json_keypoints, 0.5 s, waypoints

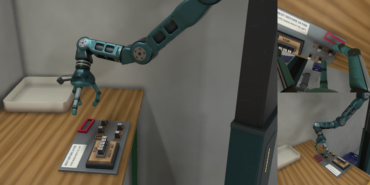R 548 140 149, -2 0 -100, 37 -93 -1, 109, tips 0 -115 131, 31 18 153, -32 19 153. Base. Camera -364 1090 780, 51 -76 -41, -83 -56 -1
{"arm": {"points": [550.6, 140.0, 269.0, 524.0, 200.5, 149.8, 571.7, 80.4, 148.3], "thumb": [0.0, -115.4, 131.4], "index": [31.4, 18.1, 153.1], "middle": [-32.2, 18.6, 152.9]}, "base": [0.0, 0.0, 0.000]}

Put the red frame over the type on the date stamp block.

{"arm": {"points": [581.2, 114.8, 268.9, 557.9, 175.1, 148.8, 603.9, 54.2, 148.9], "thumb": [0.0, -116.2, 130.7], "index": [31.1, 18.0, 152.9], "middle": [-32.0, 18.8, 153.2]}, "base": [0.7, 0.0, 0.000]}
